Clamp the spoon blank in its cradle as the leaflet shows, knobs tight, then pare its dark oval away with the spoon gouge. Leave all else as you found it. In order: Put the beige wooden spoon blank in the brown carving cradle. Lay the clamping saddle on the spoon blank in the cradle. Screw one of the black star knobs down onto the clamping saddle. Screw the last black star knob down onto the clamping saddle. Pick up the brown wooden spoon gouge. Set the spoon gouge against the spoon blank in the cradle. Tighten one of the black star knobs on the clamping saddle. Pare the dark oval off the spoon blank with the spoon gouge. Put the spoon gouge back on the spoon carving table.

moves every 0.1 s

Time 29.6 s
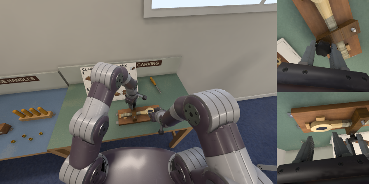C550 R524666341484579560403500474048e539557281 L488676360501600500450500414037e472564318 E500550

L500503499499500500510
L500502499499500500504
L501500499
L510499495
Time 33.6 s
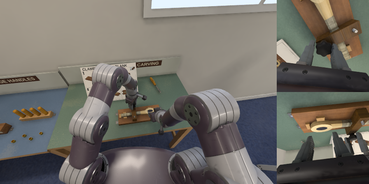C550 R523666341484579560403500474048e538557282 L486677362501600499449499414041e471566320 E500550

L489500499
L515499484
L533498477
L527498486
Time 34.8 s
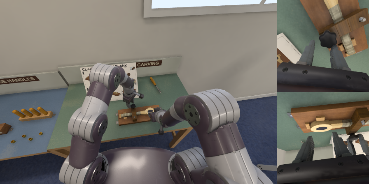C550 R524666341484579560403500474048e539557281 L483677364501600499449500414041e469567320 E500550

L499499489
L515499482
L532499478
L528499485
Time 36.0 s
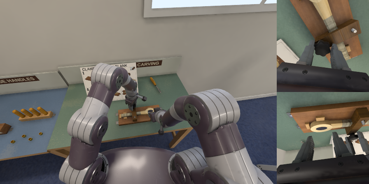C550 R524666340485579560403500474048e539557281 L490677357501600500449500414041e473565317 E500550

L511498500
L485500515
L466501521
L471500514
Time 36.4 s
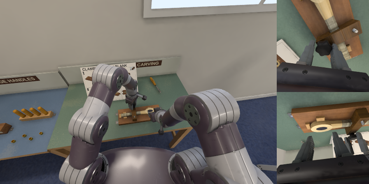C550 R523666341484579560403500474048e539557282 L486677362501600499449499414041e471566320 E500550

L489500499
L515499484
L533498477
L528498486
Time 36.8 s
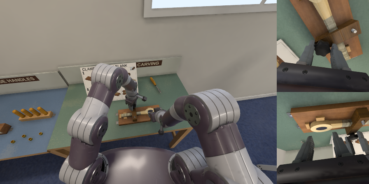C550 R524666340485579560403500474048e539557281 L490678357501600500449501414042e473565317 E500550

L510499500
L485499515
L466500521
L471500514
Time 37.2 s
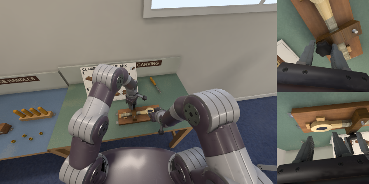C550 R523666341484579560403500474048e538557282 L486677362501600499449500414042e471566320 E500550

L488500500
L514500484
L532498478
L528498485
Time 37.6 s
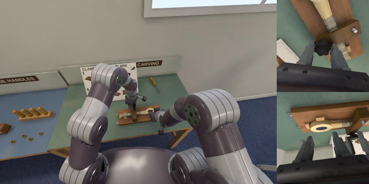C550 R524666340485579560403500474048e539557281 L490678357501600500449501414041e473565316 E500550

L511499500
L486499515
L467500521
L471500514
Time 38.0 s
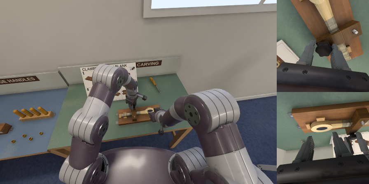C550 R523666341484579560403500474048e538557282 L486678362501600499449500414041e471567320 E500550

L486500501
L506499489
L518498485
L515498490
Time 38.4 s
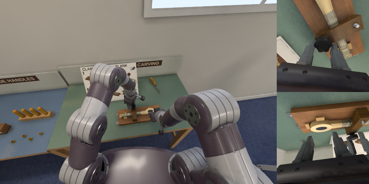C550 R524666340485579560403500474048e539557281 L487678359502600500449501414041e472565317 E500550

L505499498
L500499502
L499500502500500500460
hold
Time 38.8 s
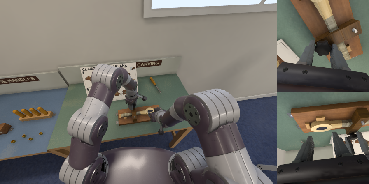C550 R524666341484579560403500474048e539557281 L488678360501600499449500414036e472566318 E500550

hold
hold
hold
L500499499500505500500
L500499499500512500500
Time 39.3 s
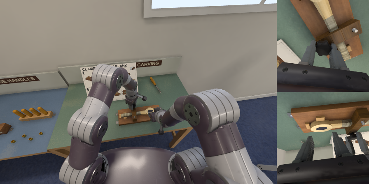C550 R524666341484579560403500474048e539557281 L488678360501600499448500415036e472566318 E500550

L500499499501530499500
Re500501500 L500499499501547499500e501497503
L500499499501555499500
L500499499502553499500
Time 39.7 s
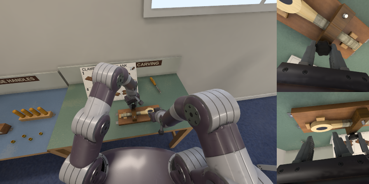C550 R523666341484579560403500474048e539557281 L488678360501600499410500457036e472565319 E500550

L499499498501534499500
L499499498500515499500
L499499498500506500500
hold
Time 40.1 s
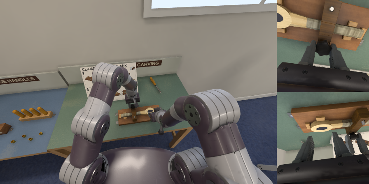C550 R523666341484579560403500474048e539557281 L488678360501600499401501484037e472565319 E500550

hold
L498499498500523500500
L498499498501543500500
L498499498501551500500
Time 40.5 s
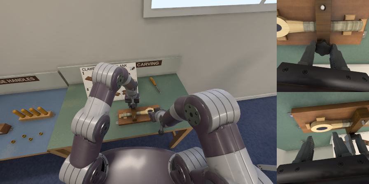C550 R523666341484579560403500474048e538557281 L488678360501600500401501514038e472565319 E500550

L498499498500552499500
L497499498500552499500
L497499498501552499500
L496499499501552500500
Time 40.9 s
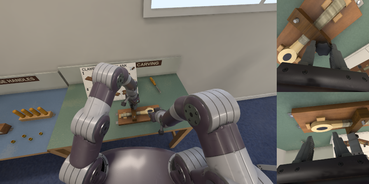C550 R523666341484579560403500474048e538557281 L488678360502600500437501578037e472565319 E500550

L496499499500548500500
L497499500500532500500
hold
hold
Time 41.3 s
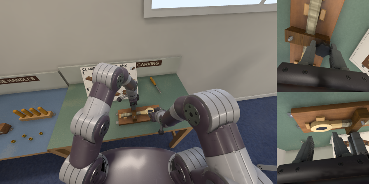C550 R523666341484579560403500474048e539557281 L488678360501600499477501597036e472565319 E500550

hold
R507498501497503499512e501495507 L499499501500501500514e500501500
R518497504494506499500e503490512 L499498501e499500499
R532496509490511498500e508487517 L499492501e499496496
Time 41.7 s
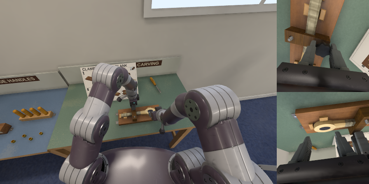C550 R527665342487581557402500479060e539555284 L488678360501600499477501597036e472565319 E500550

R545495512486516497500e505492510 L499483501e497489494
R553496514482519498500 L496471502502498499500
R558497512480520499500 L492466500504493499500
R562502512480519501500 L486476502506486498500
